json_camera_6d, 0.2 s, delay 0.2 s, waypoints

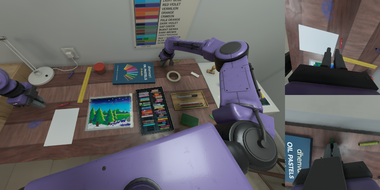R 159 -251 838, -9 26 96, 93 -33 18, 9. L -509 45 540, 0 48 88, -15 -87 48, 14. Base. Head -17 61. Camera 636, 0 -49 -87
{"right": {"position": [0.159, -0.251, 0.838], "rotation": [-0.359, -0.909, 0.211, 0.929, -0.325, 0.179], "gripper": 0.009}, "left": {"position": [-0.509, 0.045, 0.540], "rotation": [-0.989, 0.129, -0.070, -0.147, -0.867, 0.477], "gripper": 0.014}, "base": [0.000, 0.000, 0.000], "head": [-0.294, 1.063]}

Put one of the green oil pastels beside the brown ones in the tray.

{"right": {"position": [0.134, -0.206, 0.751], "rotation": [-0.559, -0.814, 0.160, 0.807, -0.490, 0.328], "gripper": 0.006}, "left": {"position": [-0.509, 0.045, 0.539], "rotation": [-0.989, 0.129, -0.070, -0.147, -0.867, 0.476], "gripper": 0.014}, "base": [0.001, 0.000, 0.000], "head": [-0.293, 1.062]}
